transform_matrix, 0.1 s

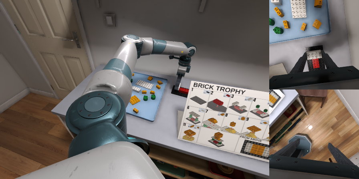R 441 -279 246, 0 0 -100, 0 -100 0, 128. L 619 578 53, 0 0 -100, 72 69 0, 62. Base. Head 68 41. Camera 87 79 591, 28 70 -66, 93 -38 0
right matrix: 1.000 0.000 -0.002 0.441 0.000 -1.000 0.000 -0.279 -0.002 0.000 -1.000 0.246; gripper: 0.128
left matrix: -0.692 0.722 -0.004 0.619 0.722 0.692 0.000 0.578 0.002 -0.003 -1.000 0.053; gripper: 0.062
base: 0.000 0.000 0.000
head: 1.182 0.717

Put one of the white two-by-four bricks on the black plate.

right matrix: 1.000 0.000 -0.001 0.441 0.000 -1.000 0.000 -0.279 -0.001 0.000 -1.000 0.246
left matrix: -0.693 0.721 -0.004 0.619 0.721 0.693 0.000 0.578 0.003 -0.004 -1.000 0.043; gripper: 0.052
